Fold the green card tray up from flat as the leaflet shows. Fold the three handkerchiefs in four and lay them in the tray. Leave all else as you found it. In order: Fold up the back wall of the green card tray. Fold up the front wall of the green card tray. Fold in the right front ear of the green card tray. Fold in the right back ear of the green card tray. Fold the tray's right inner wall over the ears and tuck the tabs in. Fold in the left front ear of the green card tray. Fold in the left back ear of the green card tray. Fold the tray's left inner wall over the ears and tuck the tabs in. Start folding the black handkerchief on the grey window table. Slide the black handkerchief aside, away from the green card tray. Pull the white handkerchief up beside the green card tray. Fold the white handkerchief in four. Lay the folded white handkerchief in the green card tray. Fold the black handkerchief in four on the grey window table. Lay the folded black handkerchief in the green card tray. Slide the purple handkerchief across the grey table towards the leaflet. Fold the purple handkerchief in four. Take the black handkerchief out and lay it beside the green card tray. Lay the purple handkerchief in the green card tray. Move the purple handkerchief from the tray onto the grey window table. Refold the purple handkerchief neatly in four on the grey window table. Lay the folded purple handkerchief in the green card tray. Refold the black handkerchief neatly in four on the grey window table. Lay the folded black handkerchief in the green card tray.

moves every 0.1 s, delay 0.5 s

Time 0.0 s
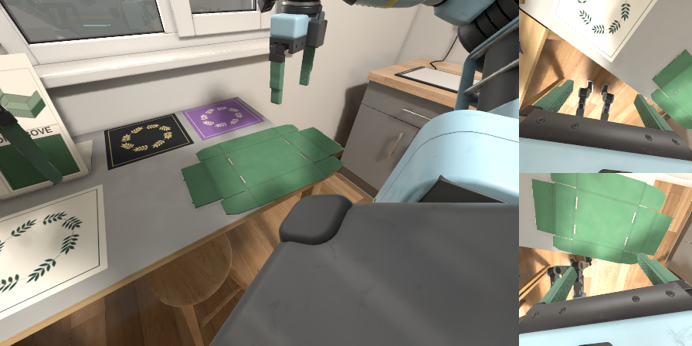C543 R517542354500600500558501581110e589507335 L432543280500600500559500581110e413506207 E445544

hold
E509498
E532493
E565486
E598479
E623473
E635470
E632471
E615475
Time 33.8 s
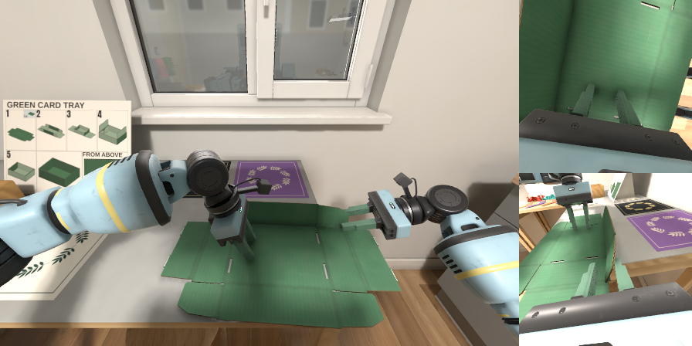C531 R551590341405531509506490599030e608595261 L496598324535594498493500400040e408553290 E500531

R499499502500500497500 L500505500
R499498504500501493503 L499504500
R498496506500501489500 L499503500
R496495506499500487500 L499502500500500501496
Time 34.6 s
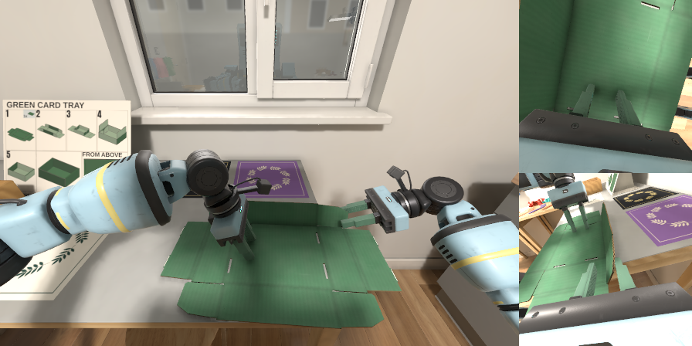C531 R550589342407537506507500600033e607592265 L496598324535594498493500400040e408553290 E500531

R477497504499500488500 L500500500
R473497504499500489500 L500500501500500500496
R470497503499500489500
R471498502500500490500 L500500500500500500495
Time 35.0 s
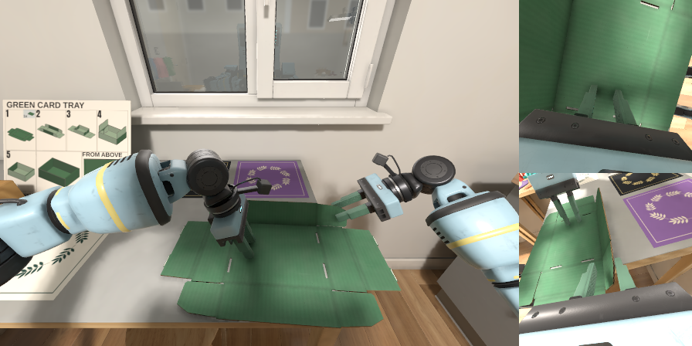C531 R547587345417556506507500600033e606585270 L496598324535594498493500400030e409553290 E500531

R471498502500500490500
R473498502499500490500
R477498502499500491500e484485512
R484499501500500494500
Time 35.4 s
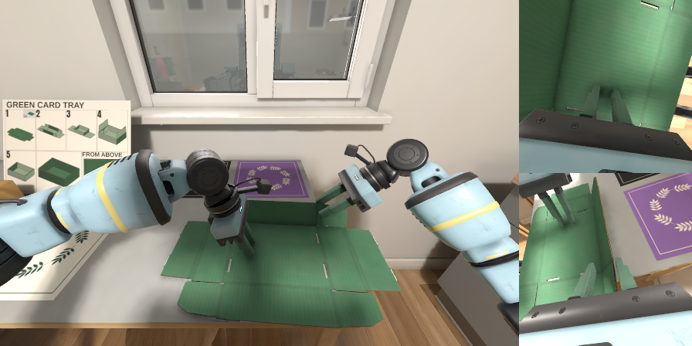C531 R537585346428569505507500600036e601580277 L496598324534594497493500400022e409553290 E500531

R492499501500500497500
L500500500500500500497
R500500500
hold
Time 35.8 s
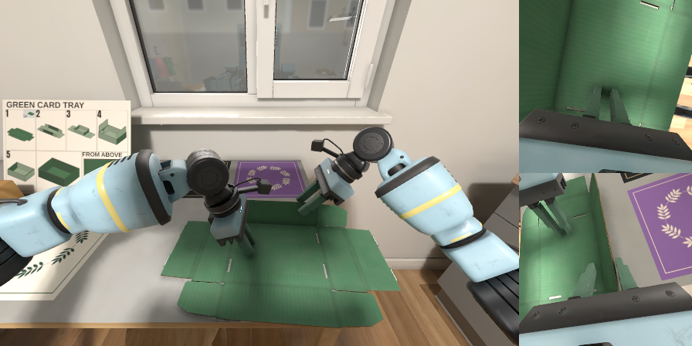C531 R524584347439579504507500600036e592575283 L496598324534594497493500400017e409553290 E500531

hold
hold
hold
hold
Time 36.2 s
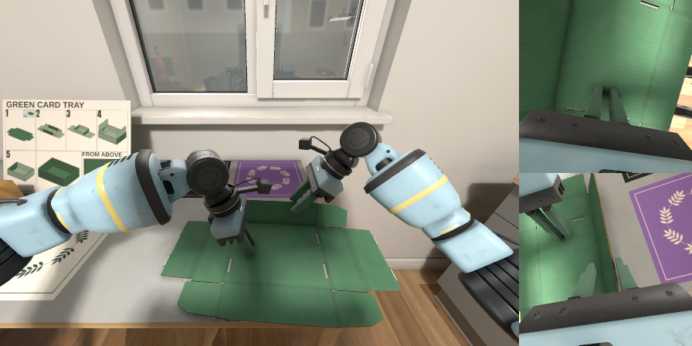C531 R521584347443582504507500600036e589572285 L496598324534594497493500400013e409553290 E500531

R500500499
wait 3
L500501500
L500504500
L500507500
L500509500
L500510500
L500511500
hold
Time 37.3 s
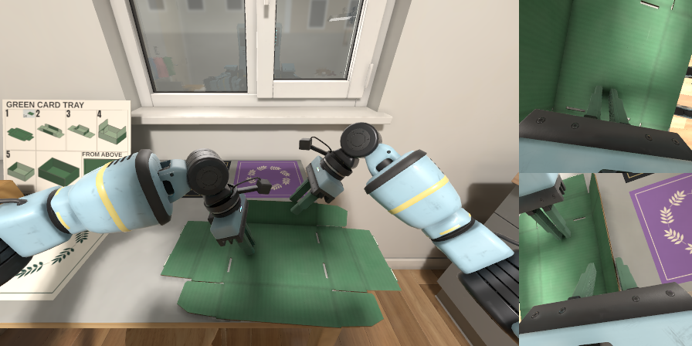C531 R521584347443582504507500600036e589572285 L496598324534594497493500400013e409553290 E500531

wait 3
R500501494
R500502488
R500501488
R499499490
R499498491
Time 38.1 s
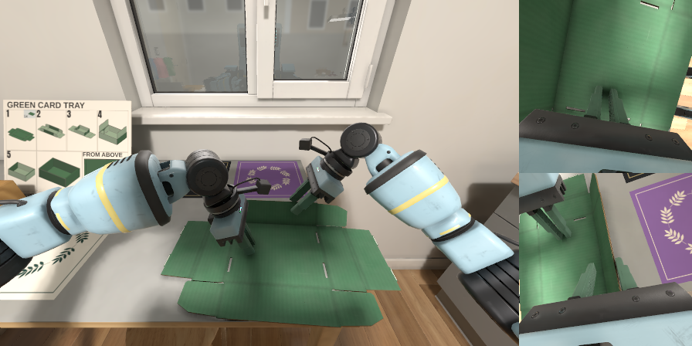C531 R521584347443582504507500600036e589572286 L496598324535594498493500400013e408553290 E500531

R499498491
R499499490
R499500490
R499501490
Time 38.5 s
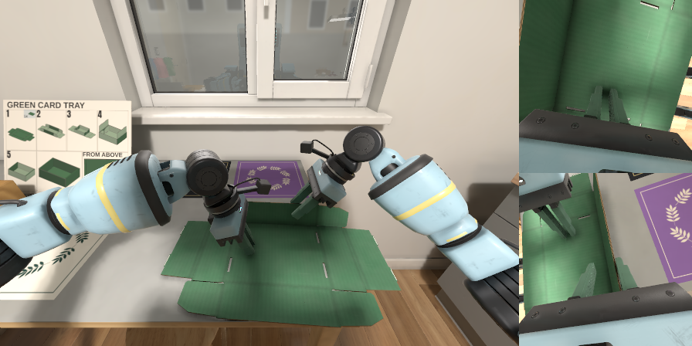C531 R521584343443582504507500600037e591574284 L496598324535594498493500400013e408553290 E500531

R499502489
R499503490
R499504490
R499505491
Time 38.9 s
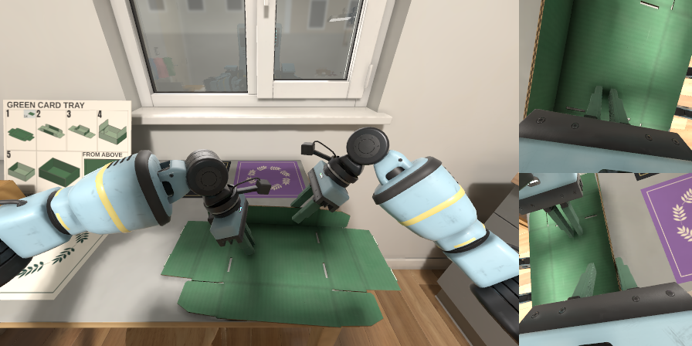C531 R521583339443582504507500600037e593575283 L496598324535594498493500400013e408553290 E500531

R500506491
R500506492
R500507493
R500507495
